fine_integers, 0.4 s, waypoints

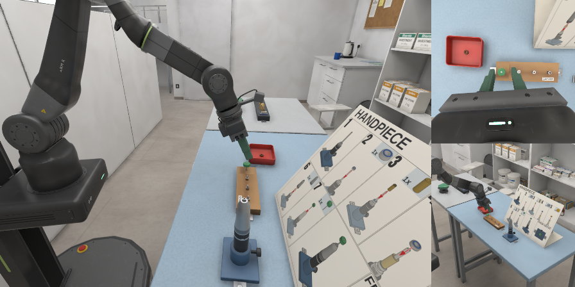R 663 -112 938, 41 -6 -91, -14 -99 0, 36. Camera 486 -666 1254, 13 88 -45, 99 -15 0
66289,-11225,93841,30382,-2115,6502,3562

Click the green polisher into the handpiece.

66470,-10634,89328,30527,-1105,6936,3562
